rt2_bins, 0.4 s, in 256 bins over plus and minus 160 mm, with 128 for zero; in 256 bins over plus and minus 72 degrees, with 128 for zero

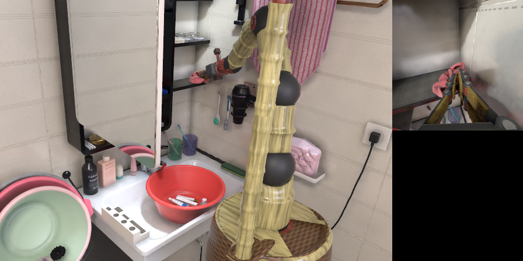R 723 -401 526, 87 -25 -42, -28 -96 0, 5. Camera -426 836 971, 63 -67 -40, -71 -70 6

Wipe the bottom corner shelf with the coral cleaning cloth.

0 160 126 125 128 127 127 255
